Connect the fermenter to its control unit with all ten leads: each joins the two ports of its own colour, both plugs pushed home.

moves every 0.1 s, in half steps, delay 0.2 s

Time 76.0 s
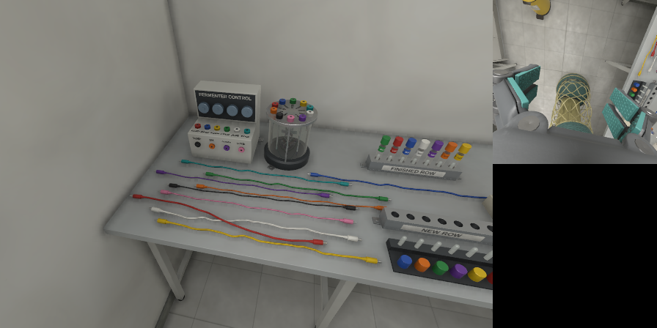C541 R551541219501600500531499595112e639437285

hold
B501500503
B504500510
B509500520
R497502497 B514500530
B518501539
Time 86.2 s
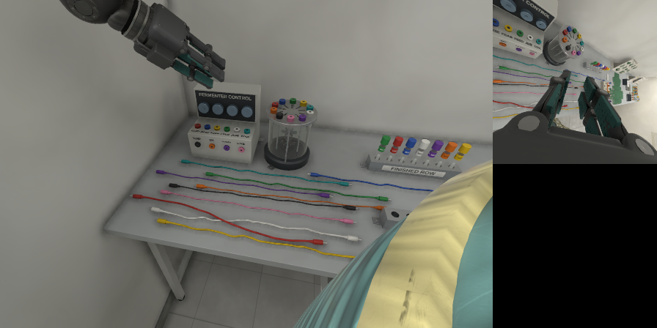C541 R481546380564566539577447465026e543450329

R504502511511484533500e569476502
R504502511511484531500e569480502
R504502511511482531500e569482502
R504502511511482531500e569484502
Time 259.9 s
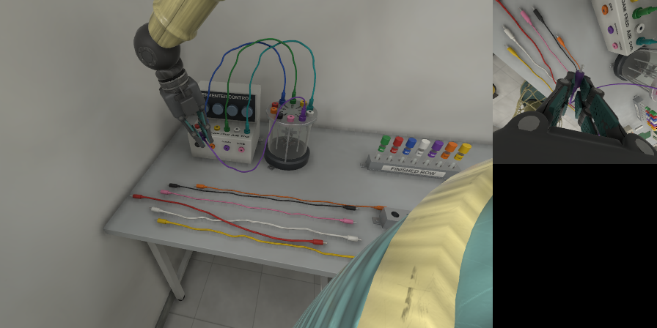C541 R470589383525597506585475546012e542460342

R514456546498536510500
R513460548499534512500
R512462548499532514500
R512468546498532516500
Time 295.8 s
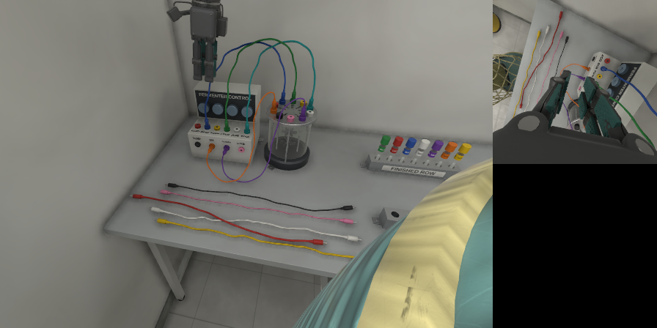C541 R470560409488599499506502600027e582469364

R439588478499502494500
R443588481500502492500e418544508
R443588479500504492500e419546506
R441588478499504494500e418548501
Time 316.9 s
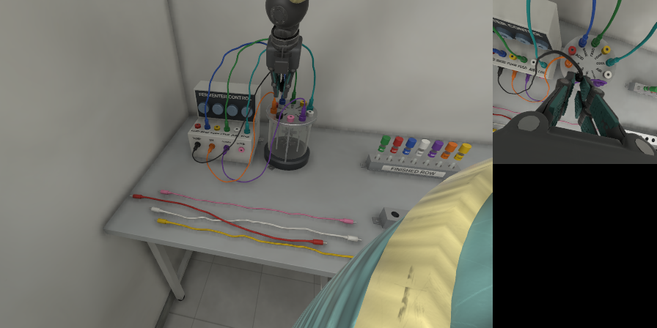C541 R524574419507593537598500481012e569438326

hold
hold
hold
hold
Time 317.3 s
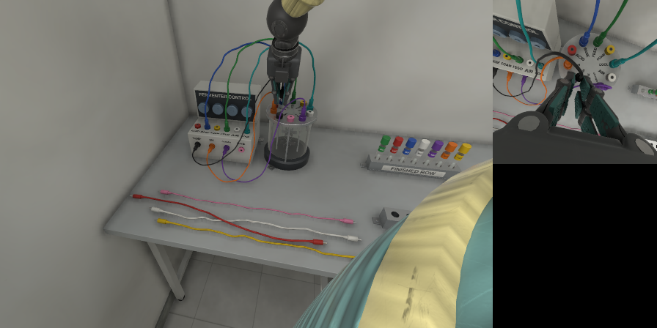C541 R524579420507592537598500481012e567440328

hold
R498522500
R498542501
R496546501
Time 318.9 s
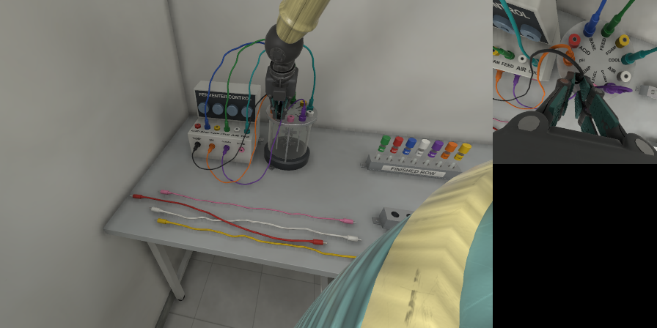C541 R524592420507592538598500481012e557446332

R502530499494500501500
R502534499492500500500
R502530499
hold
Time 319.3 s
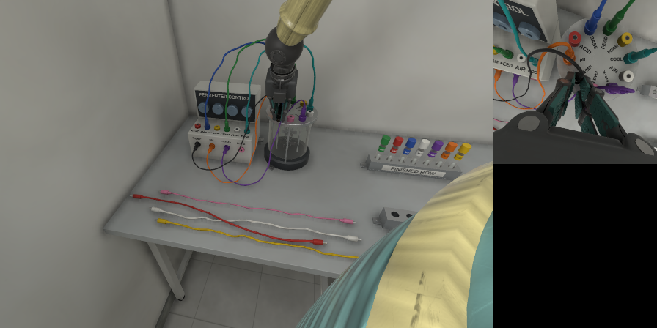C541 R524593420507593537598500482012e557446334

hold
hold
R502514500494502501500
R500500500498500501500
R500498500
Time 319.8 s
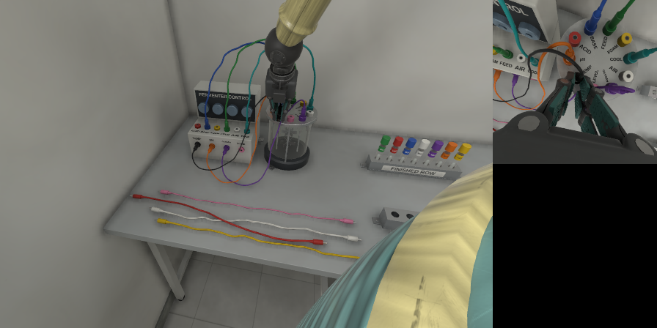C541 R524593420507592538598500482012e556447334

hold
hold
R500498500500502500514
hold
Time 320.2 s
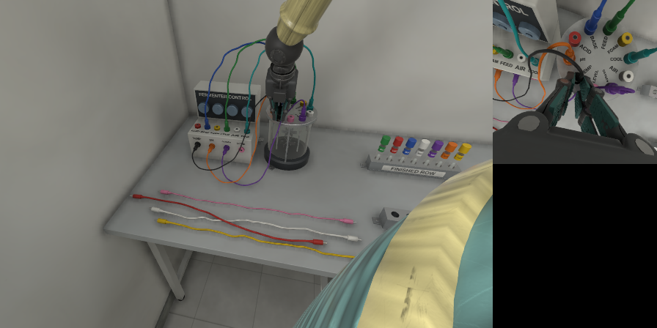C541 R524593420507593537598500482012e558446334

hold
hold
R498490491
R496472474
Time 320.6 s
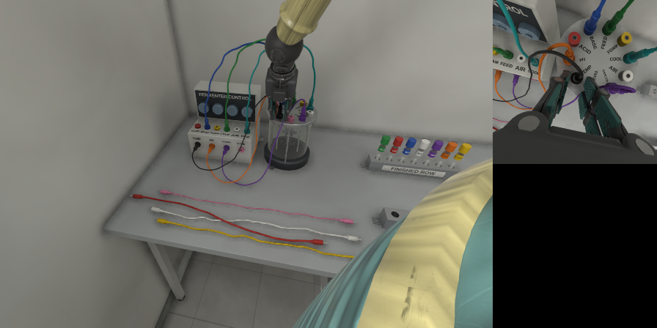C541 R524593420507593537598500481027e558446334

R492448463
R493424461e538458449
R491410459e554454445
R489406458498498500500e559456442
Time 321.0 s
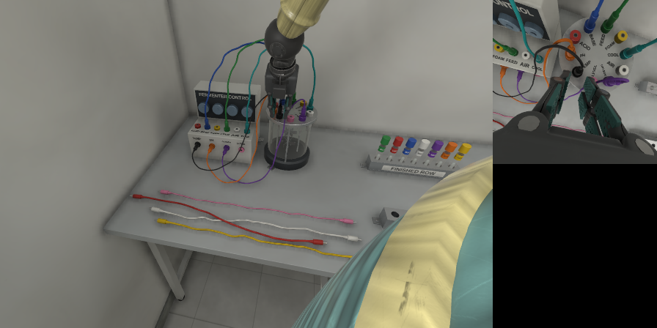C541 R523587416507593537598500481027e559442328

R481410450499492498500e556462445
R467420439497486497500
R453442430493478496500
R441470427491470494500
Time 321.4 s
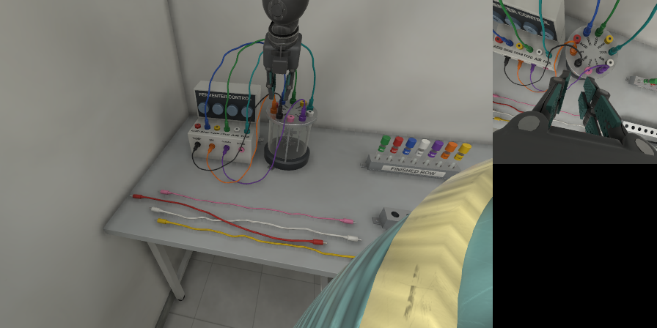C541 R520567406507593537599500484027e571432315

R433500435489466493500
R425522450489464493500e496516536
R421538467489464493500e485528556
R423546480489464493500e474536566
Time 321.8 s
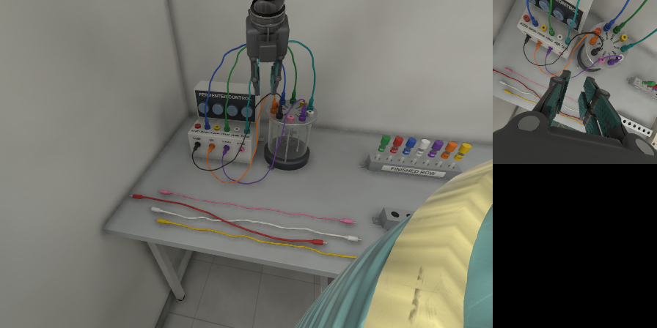C541 R509559391503594533600495504027e576429310

R421550486489464493500e467540570
R420554490489464493500e462546573
R421558494491464494500e459552573
R420558498491464496500e459558573
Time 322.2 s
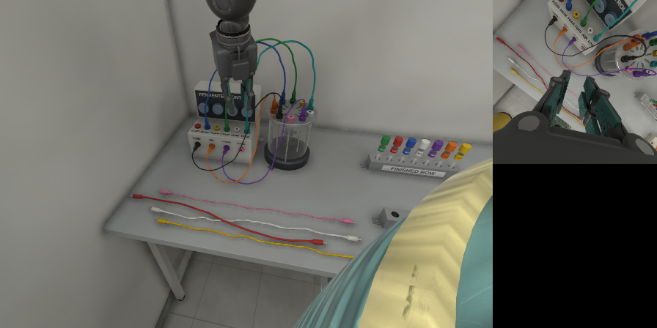C541 R492568385501597526594491531027e571436323

R419560502491464496500
R419562502491464496500
R419562504491464494500
R421562506491464494500
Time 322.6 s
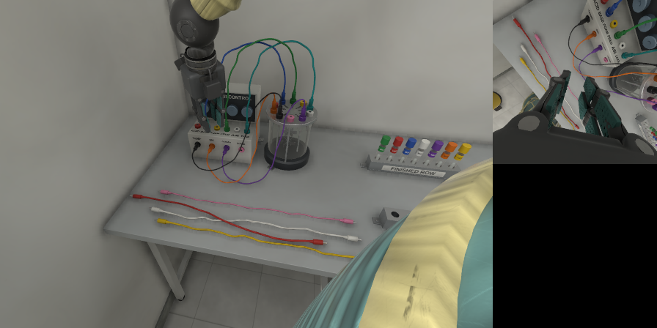C541 R474581385500598518582490557027e560449338

R421564506491464496500e451586562
R421564506491464496500e450590556
R421564506491464494500e442592546
R419564506491464494500e440594539
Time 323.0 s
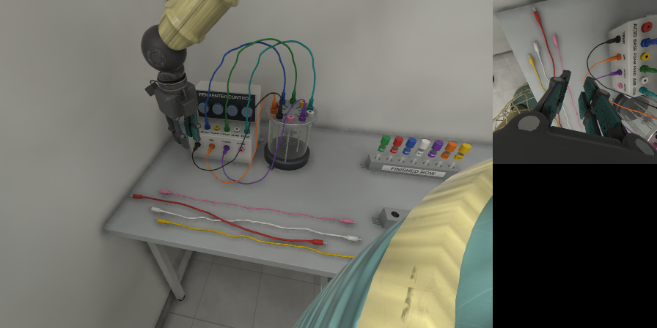C541 R456594386501599511563491577027e549466352

R419564506493464496500e439596533
R421564506493464496500
R425560505493466494500
R431554505493470494500
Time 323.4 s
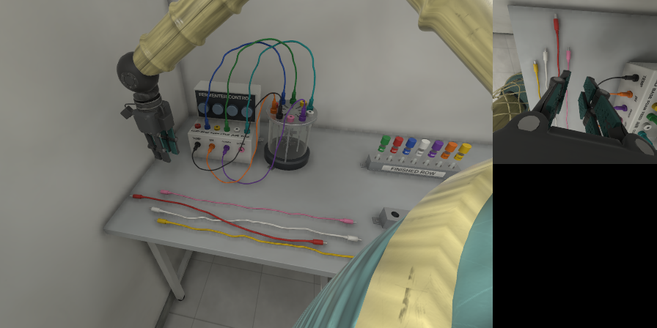C541 R438609388504600504538495592027e535488361

R450540503495478497500
R477518501
hold
hold
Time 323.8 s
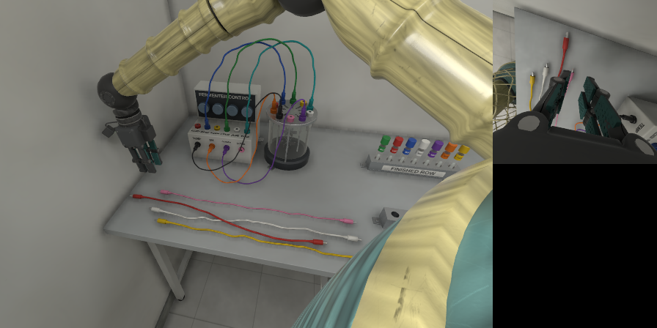C541 R424620389508600498517500599027e522507363

hold
hold
hold
R501500502
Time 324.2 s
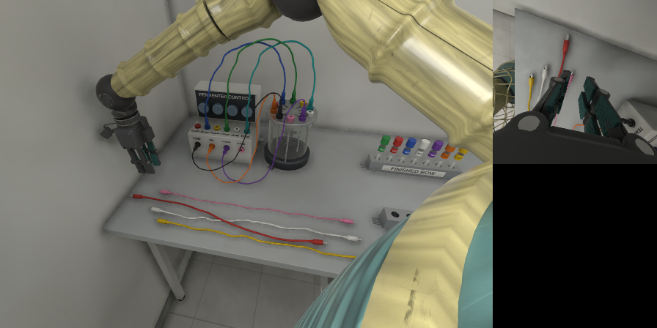C541 R424620389507600499516500599027e522507363

R501500502
hold
hold
hold
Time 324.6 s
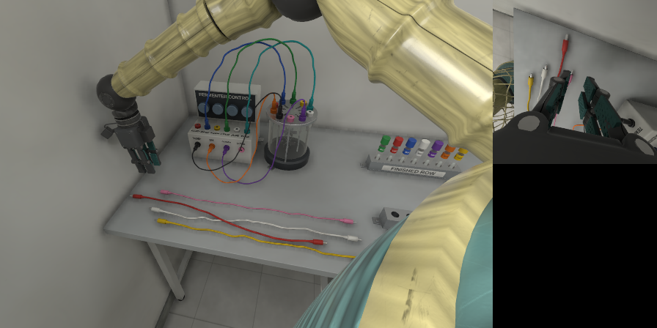C541 R424621389507600499516500599027e522507363

R512518494500500500504
R525542491e514508511
R534558487500502502500e519512517
R539566484e513512513
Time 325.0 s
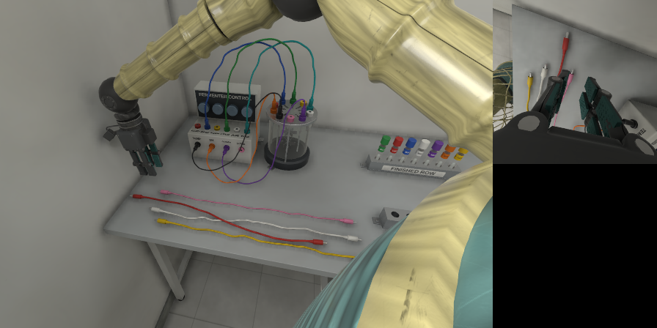C541 R425624388508600499516500599030e522507363

R537564484502502500500e508514510
R527556488
R518546494
R509538498
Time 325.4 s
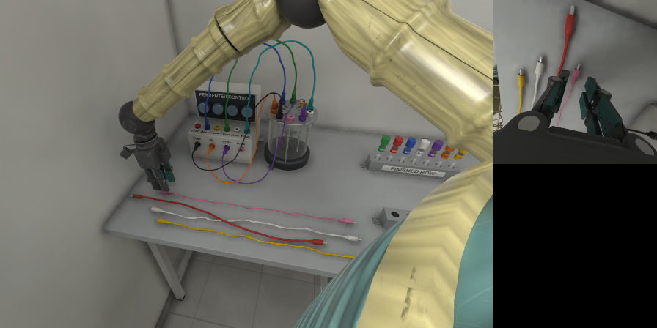C541 R433637385507600499518499598031e525510366

R502528499
R500520498
R500510500
hold
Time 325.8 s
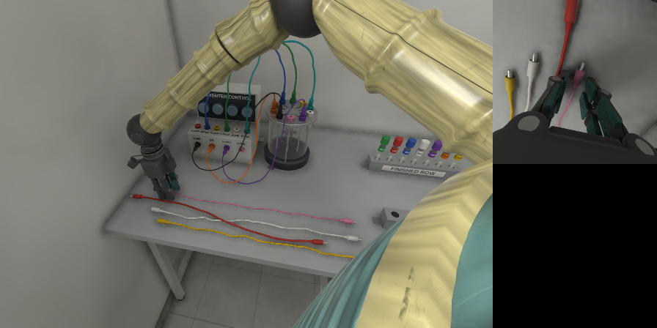C541 R435645385507600499518499598031e524514367

hold
R500502500500500500470
hold
hold
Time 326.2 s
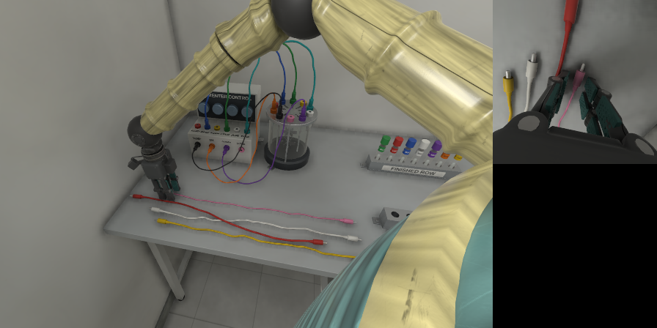C541 R435646385506600499518500598031e524515367

R500502500
hold
hold
hold
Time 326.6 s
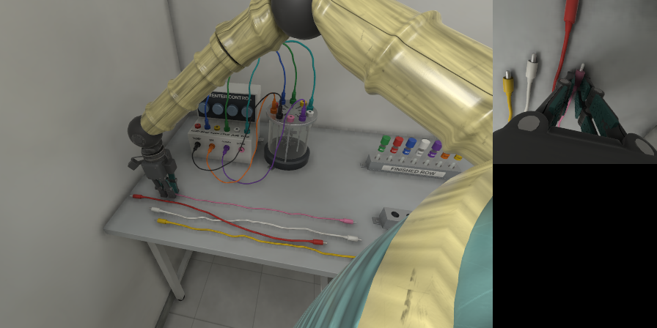C541 R435646385506600499518500598012e524515367

hold
R500476500500502500500
R504448499500504500500
R513426495500514500500e528444496
R525418491498526500500e534436496
R531416491498532500500e535428490
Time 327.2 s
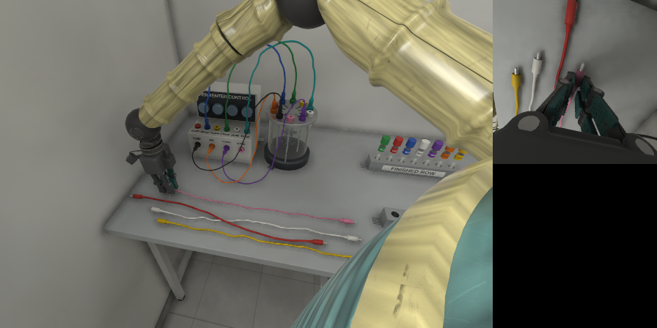C541 R436639385506600500521499598012e525510367

R533414489498536500500e537424484
R534414487499538498500e539426480
R534412485499538498500
R536414488498538500500
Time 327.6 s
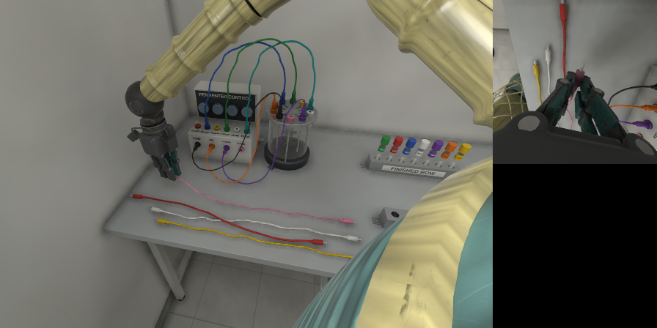C541 R442620382505600498544500590012e533494364

R535414492498538500500
R536418494498536500500e545436475
R538420496498536500500e546442478
R540424503498538500500e547444476
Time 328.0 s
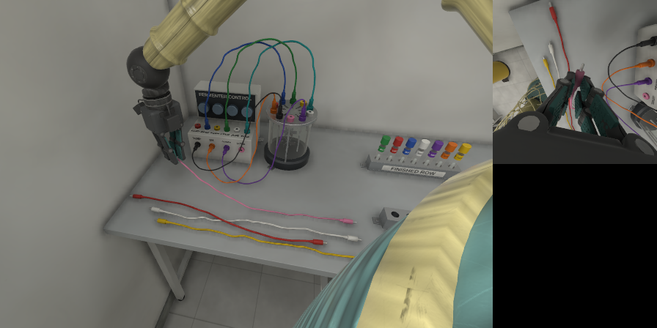C541 R450601380504600496568500573012e542478358

R541428508498538500500e545448473
R544432514498536500500e545452475
R546436521500536498500e545456475
R549442528500538498500
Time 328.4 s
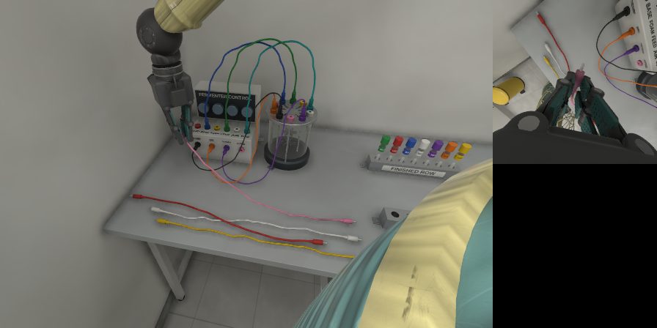C541 R459585380502600494586501551012e552465352

R552446533498538500500
R554452541498536500500
R558460550500536500500
R559468557500536500500e540486495
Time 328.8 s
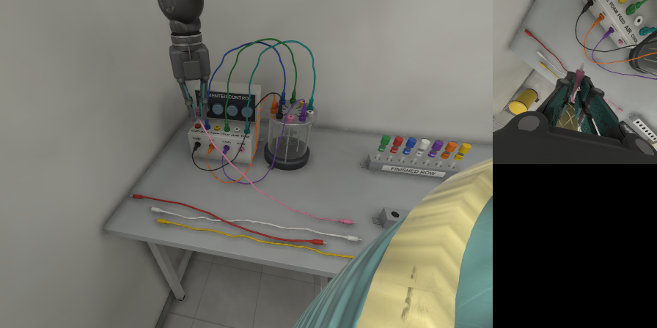C541 R470572387501600493597501525012e563456348

R560478559500536500500e539492501
R560506559500536498500e527500506
R555532556500532498500
R538560540500522500500
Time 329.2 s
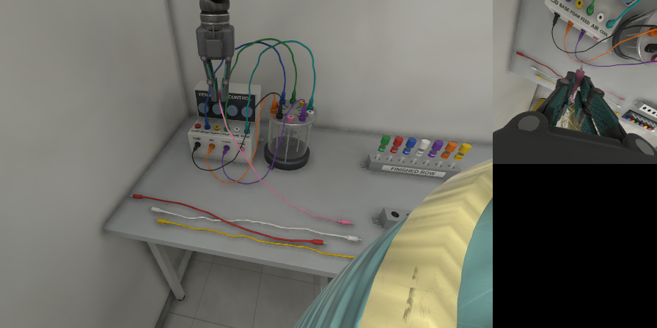C541 R483566399499600493600501497012e572452346

R521582523502514500500
R510594510e479534530
R501594502e476540533
R500596500500500500500e472542533
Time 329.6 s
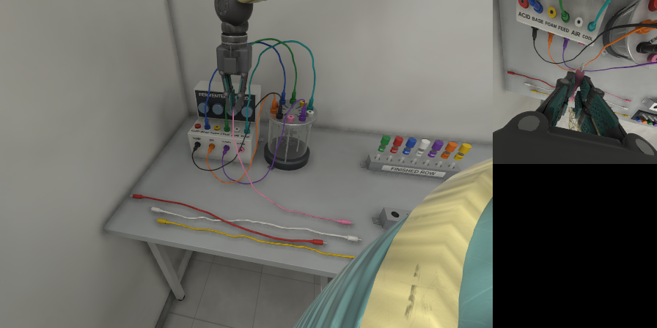C541 R491581407498600493598501482012e573456351

R500596502e470544532
R500594502e472546533
R498594500e472546533
R498594500e470548530
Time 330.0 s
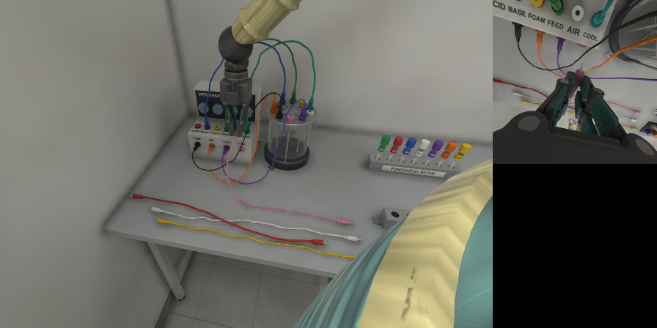C541 R491603408499600493598500482012e567466358

R500592500e471552528
R502584500
R500570500
R500540500
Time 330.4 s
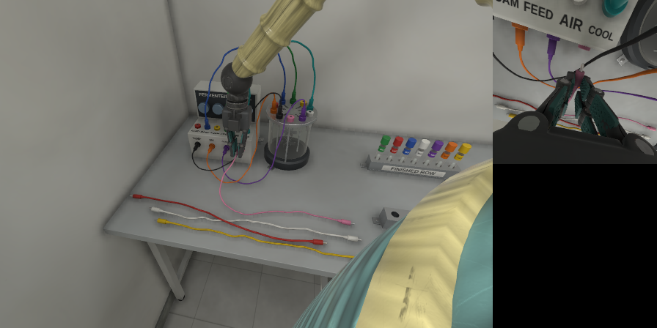C541 R491623408499600493598500482012e561477365

hold
hold
hold
hold
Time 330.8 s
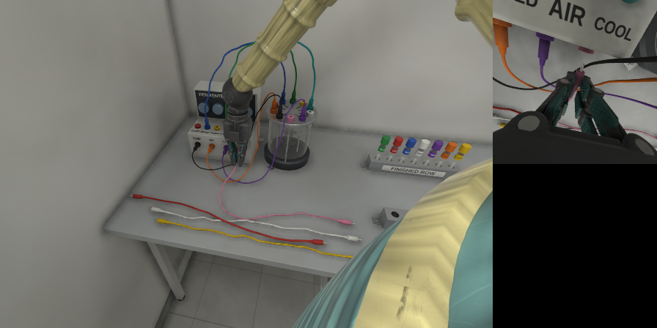C541 R491631408498600494598500482012e557483368

hold
R499500512
R498500524
R498500524498502500500
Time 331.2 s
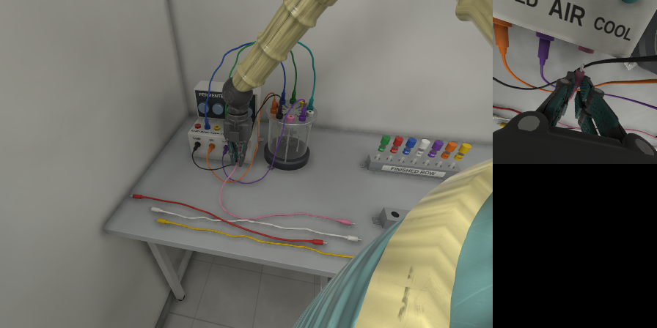C541 R491631409498600494598500482012e557483368

R500500516
R501498513
R503498513
R502502511
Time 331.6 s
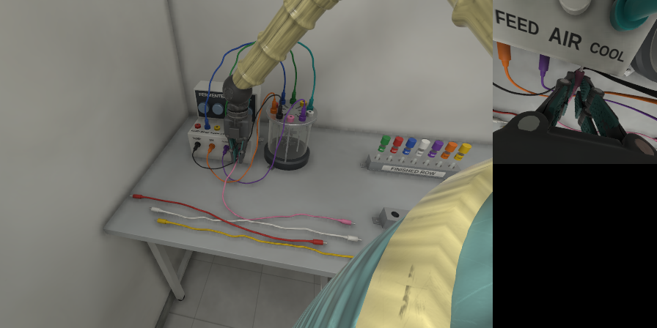C541 R491631413499600492598500481012e558485370

hold
hold
hold
R506500512504500499500
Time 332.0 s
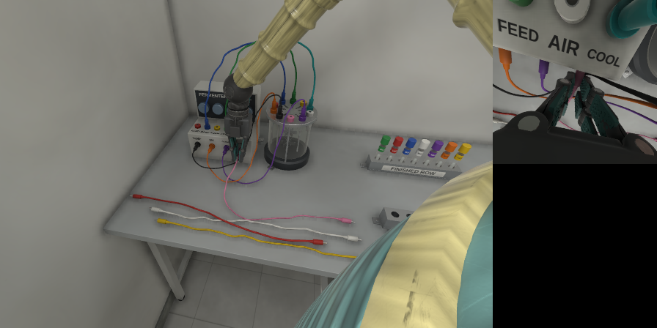C541 R491630414499600492598500481012e558486370

R510498521
R512498527506502499500
R515496532
R515496526
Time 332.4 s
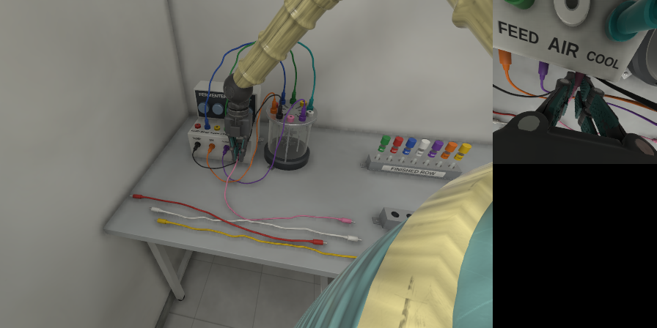C541 R491631415499600493598500481012e558486370

R515496526507504497500
R515496526
hold
R515496524
R507498512502502499500
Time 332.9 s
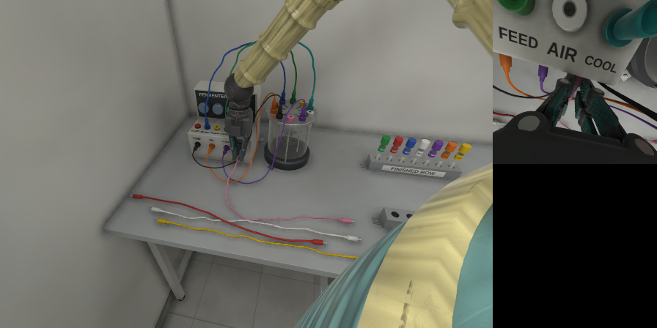C541 R492631415498600493598501482012e559486371

R500500500500502498500e498498500
R499500498500502498500e498500500
R499500498e496500499
Re496500499
